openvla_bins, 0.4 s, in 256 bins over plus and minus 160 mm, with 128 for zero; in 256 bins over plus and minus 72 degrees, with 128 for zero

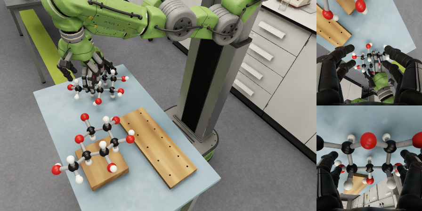R -241 -106 952, 21 78 59, 51 -60 62, 126, tips 19 -71 146, 18 72 147, -18 71 146, -18 -72 147. L -237 -94 713, -8 59 80, -98 -18 3, 60, tips 18 38 147, 18 -38 147, -18 -38 146, -18 38 147. Base. Camera 716, 8 -68 -73

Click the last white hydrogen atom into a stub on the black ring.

123 98 99 128 128 128 255 128 128 128 128 128 128 128 128 128 128 128 128 128 128 128 128 128 128 123 128 128 128 128 128 128 128 128 128 128 128 128 128 128 128
